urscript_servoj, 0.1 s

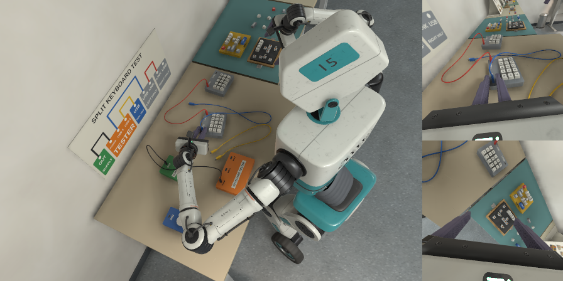R joints 84 55 -59 117 -103 103 -8, 488 -261 980, 41 -2 -91, 81 -45 37, 128. L joints 30 74 -43 114 -74 34 -41, 494 203 850, 48 -70 -53, -83 -56 0, 19. Torso joints 272. Base. Camera -163 544 2017, 43 -25 -87, -69 -71 -14
servoj([1.4692, 0.9668, -1.0268, 2.0342, -1.7964, 1.8030, -0.1396]) # right
rq_move(0) # right
servoj([0.5288, 1.2875, -0.7469, 1.9853, -1.2938, 0.5954, -0.7085]) # left
rq_move(218) # left
set_torso([0.272])
set_base([0.000, 0.000, 0.0000])

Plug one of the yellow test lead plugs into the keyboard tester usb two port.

servoj([1.4684, 0.9684, -1.0266, 2.0458, -1.7987, 1.7991, -0.1488]) # right
rq_move(80) # right
servoj([0.5237, 1.2965, -0.7422, 1.9901, -1.2833, 0.5940, -0.7139]) # left
set_base([0.000, 0.000, 0.0002])
